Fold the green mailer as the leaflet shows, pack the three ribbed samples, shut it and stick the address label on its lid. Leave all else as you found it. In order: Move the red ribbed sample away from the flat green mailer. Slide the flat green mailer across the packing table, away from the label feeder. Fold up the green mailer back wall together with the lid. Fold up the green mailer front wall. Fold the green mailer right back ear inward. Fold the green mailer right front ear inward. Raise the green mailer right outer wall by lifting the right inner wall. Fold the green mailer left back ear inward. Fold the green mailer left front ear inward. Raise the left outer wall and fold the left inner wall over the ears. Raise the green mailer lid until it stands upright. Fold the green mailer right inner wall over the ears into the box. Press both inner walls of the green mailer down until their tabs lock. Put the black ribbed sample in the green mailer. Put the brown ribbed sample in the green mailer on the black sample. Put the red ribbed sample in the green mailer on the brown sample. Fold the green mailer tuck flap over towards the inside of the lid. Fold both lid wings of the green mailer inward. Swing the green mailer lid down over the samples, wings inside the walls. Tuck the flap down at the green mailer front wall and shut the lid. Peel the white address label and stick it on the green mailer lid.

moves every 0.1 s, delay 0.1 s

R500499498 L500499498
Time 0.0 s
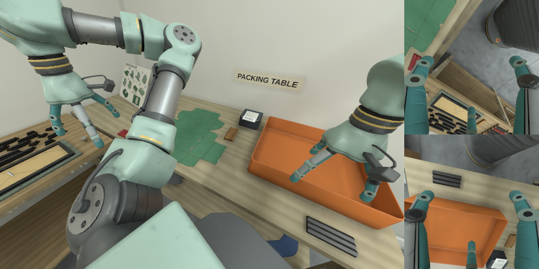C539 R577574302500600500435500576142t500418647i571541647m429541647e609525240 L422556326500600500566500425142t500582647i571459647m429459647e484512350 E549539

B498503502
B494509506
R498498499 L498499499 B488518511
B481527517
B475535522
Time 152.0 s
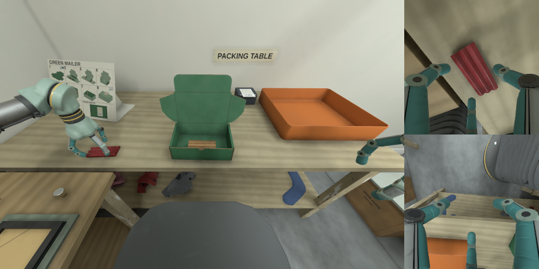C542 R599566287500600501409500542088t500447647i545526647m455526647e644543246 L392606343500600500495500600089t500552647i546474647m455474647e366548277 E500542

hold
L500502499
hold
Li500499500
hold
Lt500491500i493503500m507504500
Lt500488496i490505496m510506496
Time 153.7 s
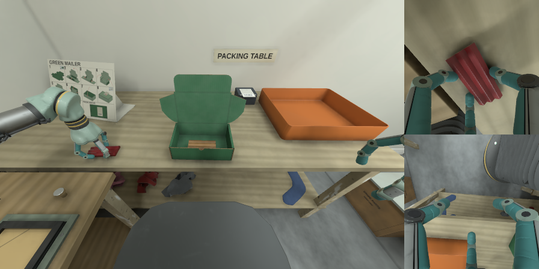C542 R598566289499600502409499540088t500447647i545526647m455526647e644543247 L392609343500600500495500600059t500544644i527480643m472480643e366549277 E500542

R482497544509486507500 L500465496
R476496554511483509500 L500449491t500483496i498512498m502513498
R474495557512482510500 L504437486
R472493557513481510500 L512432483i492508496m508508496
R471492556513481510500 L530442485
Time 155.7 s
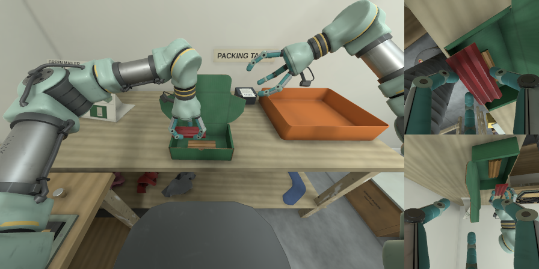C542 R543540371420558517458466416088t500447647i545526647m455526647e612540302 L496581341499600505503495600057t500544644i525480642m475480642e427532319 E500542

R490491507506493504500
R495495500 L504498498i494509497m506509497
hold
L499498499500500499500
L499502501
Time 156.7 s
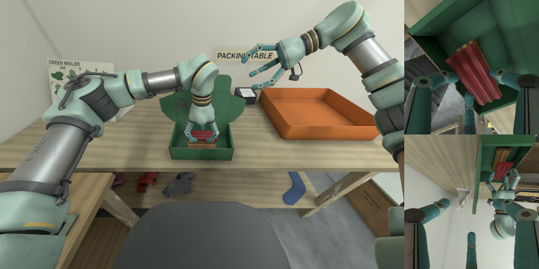C542 R542539372419556516461468413088t500447647i545526647m455526647e609540304 L499594347500600500503500600056t500544644i525480642m475480642e433541322 E500542

L499529502
L499516499
hold
hold
hold
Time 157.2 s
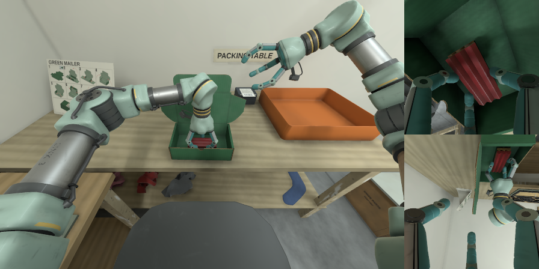C542 R542539372419556516461468413088t500447647i545526647m455526647e609540304 L499602348500600500503500600056t500544644i525480642m475480642e433546322 E500542

hold
Li495509498m505510497
hold
hold
L498498499
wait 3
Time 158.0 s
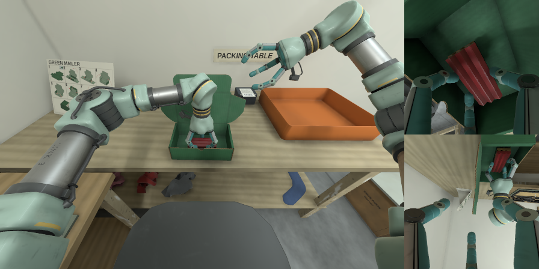C542 R542539372419556516461468413088t500447647i545526647m455526647e609540304 L499602348500600500503500600056t500544644i525480642m475480642e433546322 E500542

Rt500504500i497498500m503498500 Lt500487498i496506498m504506498
Rt500505500i496498500m504498500 Lt500496499i499502499m501503499
Rt500505500i496498500 Lt500501501i501500501m499500501
Rt500505500i496498500m504498500 Lt500502502i502499503m498499503
Ri495497499m505497499 Lt500502502i502499504m498499504
Rt500502500i498499500m502499500
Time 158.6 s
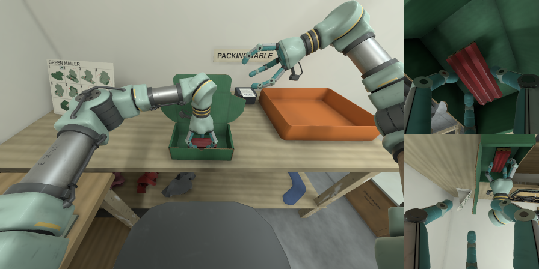C542 R542539372419556516461468413077t500454647i540523647m459523647e609540304 L499602348500600500503500600061t500547646i526478644m474479644e433546322 E500542

R498499498 L499496499
R493503500 L499485498t500499500i504500501m496500501
R487507501 L500470497t500498500i508500501m492499501
R482510502 L502453493i508499501m492499501
R479512503 L506445486501500500500t500498500i507499500m493499500
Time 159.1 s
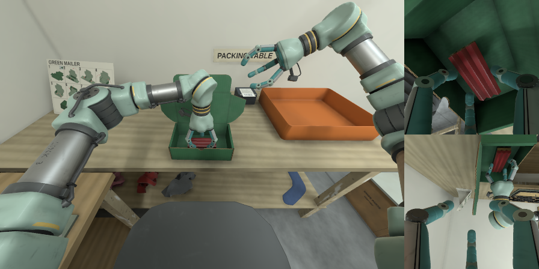C542 R540541373419556516461468413075t500455647i539523647m461523647e608542305 L499597348500600500503500600067t500547647i532478647m468478647e433541322 E500542

R479512503 L518456473504500500500m495500500
R479512503 L532476460507500500500i503500500e522489500
R480512503 L542497452509501500500i502500500m498500500
R480512503 L544510452510500500500
R479512503 L534526462508500500500
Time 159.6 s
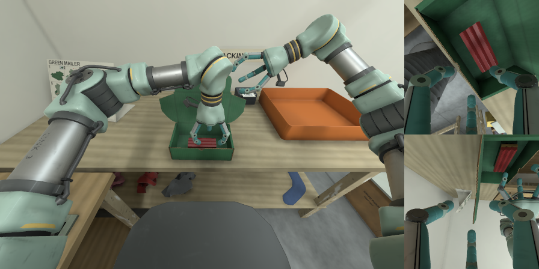C542 R532546375419556516461468413075t500455647i539523647m461523647e605545308 L510585335500600508503492600073t500546647i538478647m462478647e442535322 E500542

R479512503499501500500 L521539475
R479512503 L508542483502500499500
R479512503501500500500 L502536486
R485508502511496501500 L499523489
R491504500521492502500
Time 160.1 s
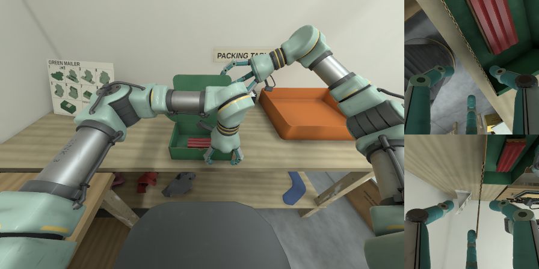C542 R523552376418555517462470413075t500455647i539523647m460523647e602549310 L517600325500599514503486599074t500546647i538478647m462478647e447545323 E500542

R496499497528489503500
R497498494531488503500
R497497492532486502500
R496498490532485500500 Lt500499500
R496499488531485498500i500498500m502501499
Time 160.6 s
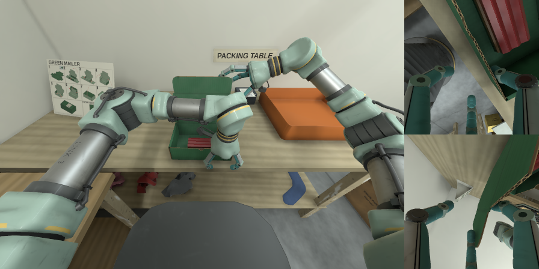C542 R522552375413545522477504403075t500455647i539525647m459521647e605556308 L517601325500599514503486599074t500546647i538478647m462478647e447546323 E500542

R496502487531484496500
R496505487531484495500m504503499
R495510488531484493500i500494500
R496515489528486493500i502491500m505504500
R497520491524489493500i503493500m506504500 Lt500498500
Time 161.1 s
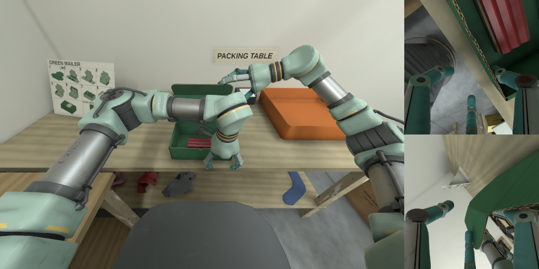C542 R520553370411541521499545411075t500455647i535527646m457519646e608561306 L517601325500599514503486599074t500546647i538478647m462478647e447546324 E500542

R497525494517492494500
R498526497511496496500i507494501m507505501
R500510500503499498500i507494501m510508501
R503490501496502501500i507495501m510509500
R511476501489505503500i507496501m508507500
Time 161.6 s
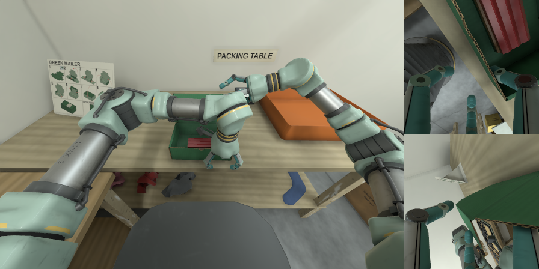C542 R520559369412541521509560420073t500455647i537521647m459520647e609564305 L517601325500599514503486599073t500545647i538478647m462478647e447546323 E500542

R519472499484507505500i505497500m507507499 L499495499t500499499
R523475498485507505500 L499478502
R523481496489506503500m503504500 L497459505500500499500
R520485495492504502500i501499499m502503500 L486452508499499495500t500499500
R519487495494503501500i498502499m501503500 L471458510497498490500t500500501
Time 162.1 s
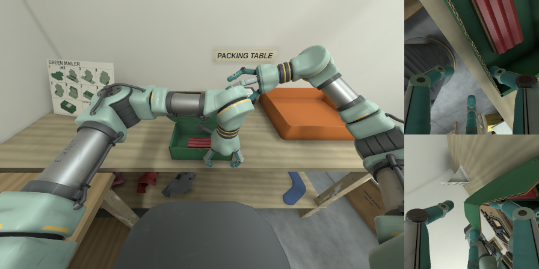C542 R529550368411540522498543410074t500455647i543518647m466527646e612559302 L516592327502599514502486599073t500544646i538478647m462478647e445539322 E500542

R518489495494503501500i496503500m500501500 L458471512495496486500t500501501
R517490496493503501500i497503500m496496500 L451481515494496484500e433522494
R517493497492503500500i498502500m494494500 L449486516494495483500e430526489
R516496498490504499500 L449488516494495483500e433528485
R515501500488504496500 L448486517494495483500
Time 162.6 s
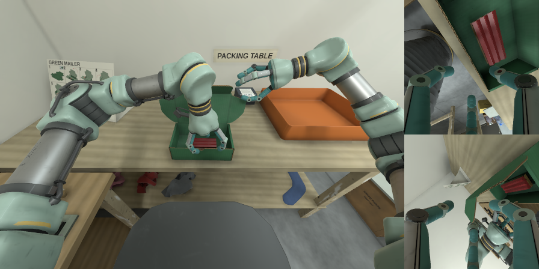C542 R536547367412541521494535406074t500455647i540522647m463524646e616556299 L500583332520598507495494600073t500545647i538478647m462478647e418545319 E500542

R513505501486505494500 L448484518494496483500
R511509502485505493500 L446482519494496483500
R508512502484505492500 L446481519494496483500
R507513502484504492500 L446480519494495483500
R507513501484504492500 L446478520494495482500
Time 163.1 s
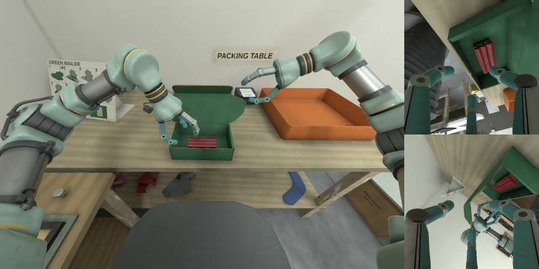C542 R542551368417554517489513402074t500455647i539522646m461523646e615551300 L477576340545589501488505599073t500545647i538478647m462478647e395553309 E500542

R507512501484504492500 L445476521494495482500
R507511500484505492500 L445474523494495483500
R508511499484505491500 L447473530494496484500
R508510498485504492500 L453472539495496486500
R508509497486504492500 L468476549497497490500
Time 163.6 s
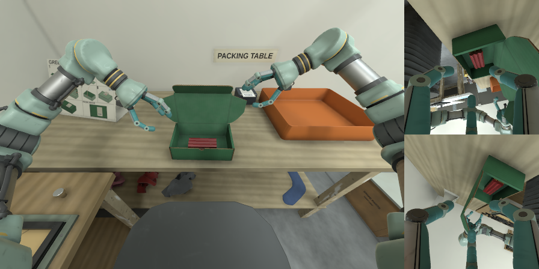C542 R545557369425566508483492402074t500455647i539522646m461523646e612546303 L456565352566575497484517597073t500545647i538478647m462478647e385553301 E500542

R507507497487503493500 L484480556498498494500
R506505497489503494500 L495485552
L500490535
hold
hold
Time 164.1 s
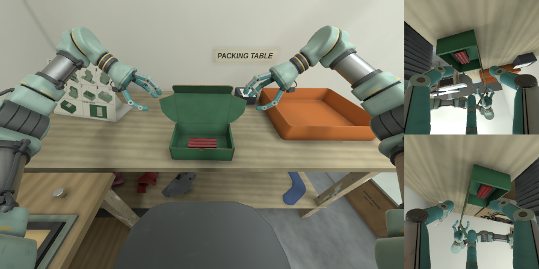C542 R547560368430572501479481404074t500455647i539522646m461523646e609543304 L452560369570572496484521597073t500545647i538478647m462478647e395545308 E500542

hold
R500499498
hold
hold
hold
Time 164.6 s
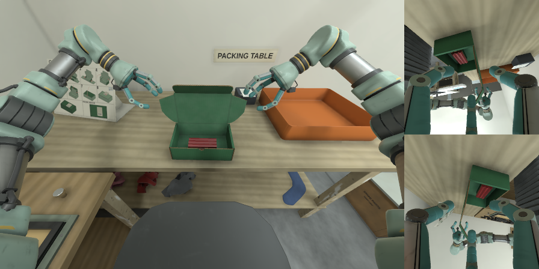C542 R547560367431572501479481404074t500455647i539522646m461523646e610543304 L452560370569572497484520597073t500545647i538478647m462478647e396544308 E500542

R499500498 L502499498
hold
hold
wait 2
R491512499500502500500 L509512498500498500500
R482525500499505500500 L518526498500495500500
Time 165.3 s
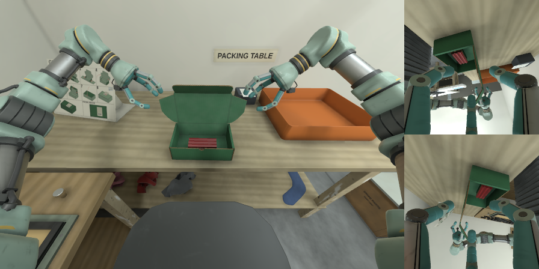C542 R547560367431572501478481404074t500455647i539522646m461523646e610543304 L453560370569572497484520597073t500545647i538478647m462478647e396545308 E500542

R474536500499509500500 L525537497500491500500
R472537499500514500500 L527537497500486500500
R475530496500521500500 L524529495500479500500e491543492
R480519494500527501500 L520519493499473499500e488536489
R486507493495530503500 L514507492495470497500e489528489
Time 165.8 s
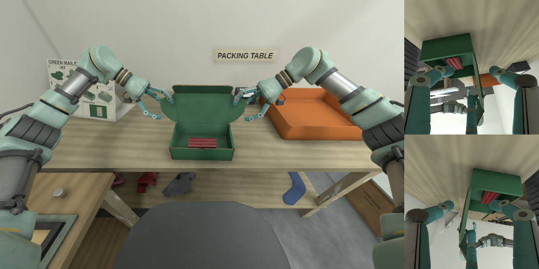C542 R538574368432572513461480410074t500455647i539522646m461523646e613554302 L462573369568572509466520592073t500545647i538478647m462478647e392561306 E500542

R489498492490531505500 L509498492490469495500
R492495492486531508500 L507495492486469493500
R492494491486532509500 L507494491485468492500
R491495490487532510500 L508496489486468491500
R489496488488532510500 L511496487487468491500
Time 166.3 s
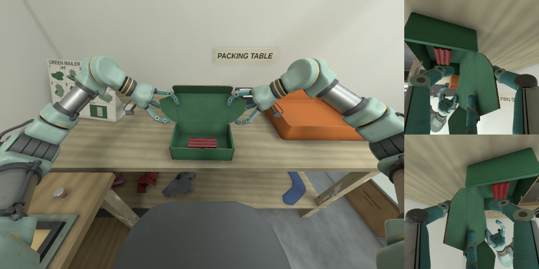C542 R534574366437571532429465439074t500455647i539522646m461523646e617557299 L466574367565571528433536565073t500545647i538478647m462477647e389567302 E500542

R485500487488531511500 L514499486488469491500m499500500
R481503487490529511500 L518503486490471490500
R477505486496520511500m498499501 L522505484496480489500t500498499m498501500
R474505484503511510500t500503500 L525505483502489489500t500497499
R472502484507503509500 L527503483506497491500t500496499
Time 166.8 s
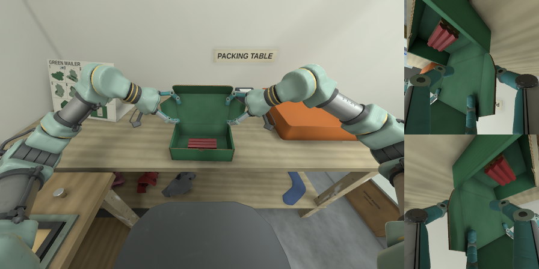C542 R527575361442567547419448474075t500453647i539522646m462523647e617560298 L472574363560566544420552531075t500548647i538478647m462478647e389573301 E500542

R473500487507500507500 L526500485507501493500m498500500
R488499493503499503500t500504499i496498499m504498499 L512499492503501497500t500496500i496502500m504502500
R505499501498500499500t500507499i492496499m509495498 L495499501498500500500t500493500i492505499m509504499
R519498509492501496500 L482498510493499505500t500494500
R522497513490502494500t500501500i503502501m497502500 L478497514490499507500t500499500i504498500m497498500
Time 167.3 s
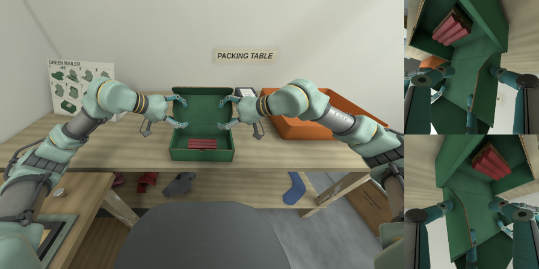C542 R522575359440561551421445473066t500455646i534520646m466519646e617563299 L477575360563561548423555532066t500545647i533480646m466481646e389576301 E500542

R517496510492501495500 L484497512492499506500
Rm494504501 L491498506
R503499501498500498500 Lm497498500
Lm498499500
Rm498500500 Lm498499500
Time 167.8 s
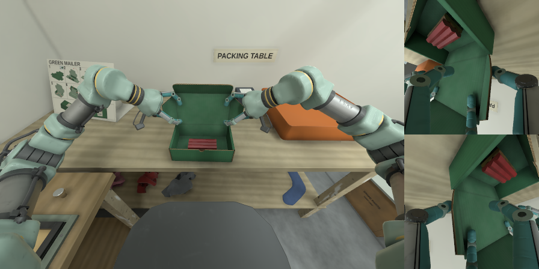C542 R528575362444569546418447478073t500455646i538522647m462522646e616559299 L472575363559569543419553526073t500545646i539478647m462478646e389571302 E500542

Lm498499500
hold
R500498500
L499498499
R499497500
Rm498500501
Lm500501500
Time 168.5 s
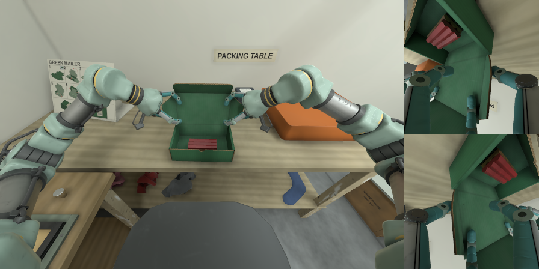C542 R527575362444569546418448478074t500455646i539522647m461522647e616559300 L471574363559569543419553526074t500545646i539478647m461477646e389571302 E500542

hold
Rm498501500
hold
R507493498499499500500 L494493499499501500500
R518483497496497500500 L483482498496503501500
R530475498496491498500 L471474499496509502500
R536473500498483496500 L465473502498517504500
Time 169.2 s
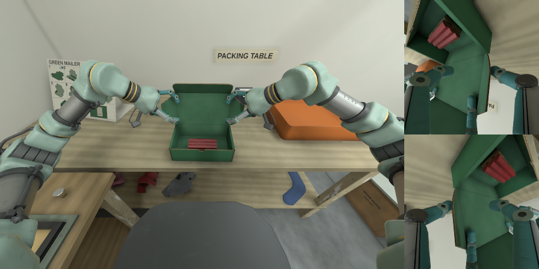C542 R532571362443571542418448477075t500455646i539522647m460523647e618556298 L467571363559570539419553528074t500545646i539478647m461478646e388567302 E500542

R537478507500475495500m500499500 L464478509500524505500
R534484515502471495500 L467485517502529506500
R529493524502469494500m501499500 L472492526503530506500
R523499532503470494500 L478499534503530506500
R514503538503474494500 L488504539503526505500
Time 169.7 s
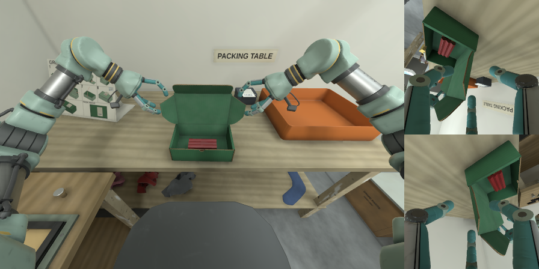C542 R545566368437575519429454447074t500455646i539522647m460523647e615549301 L454566370564575516432546557074t500545646i539478647m461478646e390554305 E500542

R502506542502481496500 L500507542503519504500
R494507537502488498500 L508507536502511502500
R493505523 L508504523
L504501510501502501500
hold
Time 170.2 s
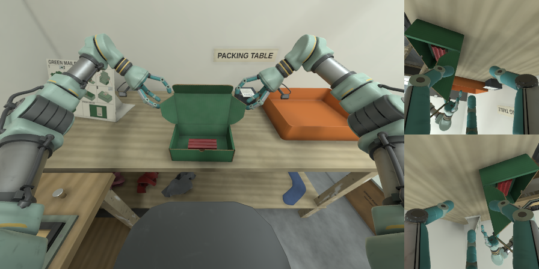C542 R545568381436577509439457434074t500455646i539522647m461523647e601544310 L455568383564577506442543569074t500545646i539478647m461478646e405546313 E500542

hold
hold
R492499495 L507499494501500500500
R484499489501500500500 L515499488502500500500
R479499483502500500500 L520499482
